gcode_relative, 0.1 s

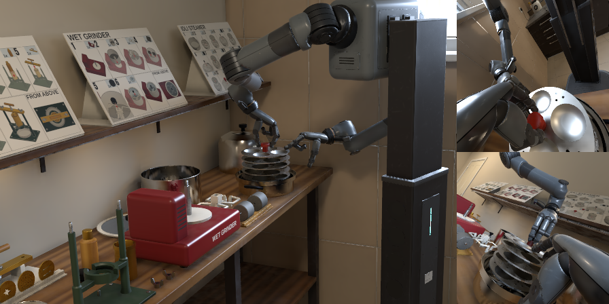R 428 -62 925, 24 61 -75, 50 58 64, 71, tips 17 -13 122, 29 106 124, 6 44 75, -13 40 67. L 490 53 985, 5 4 -100, 63 77 6, 29, tips 17 -23 124, 26 -69 125, 6 -68 125, -13 -41 66. Base. Camera -1095 1672 1473, 72 -65 -22, -68 -74 -4

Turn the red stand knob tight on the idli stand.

T1 G91 G1 X0.0 Y0.0 Z0.0 A0.0 B0.0 C0.0 S70.3
T2 G91 G1 X0.3 Y0.4 Z-0.3 A0.1 B0.0 C-8.5 S13.0
T2 M100 (index) 0.0 1.5 -0.1
T2 M100 (middle) 0.0 2.4 -0.4
